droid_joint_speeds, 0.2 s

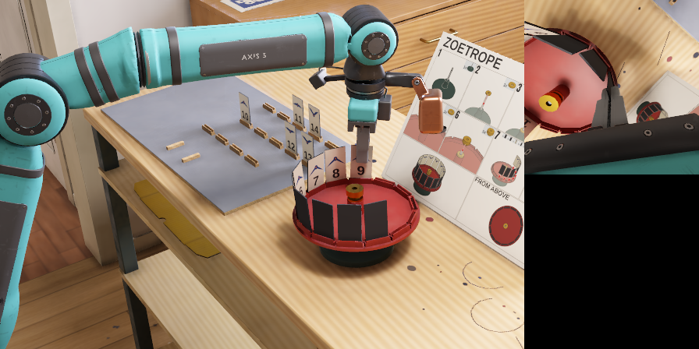R joints 11 17 76 1 90 23, 806 -137 127, -5 3 -100, 55 83 0, 1. Camera 178 -1332 888, 30 81 -51, 92 -39 -8

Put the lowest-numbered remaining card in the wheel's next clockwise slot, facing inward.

[-0.02, -0.09, 0.14, 0.00, -0.14, -0.28, 1.00]
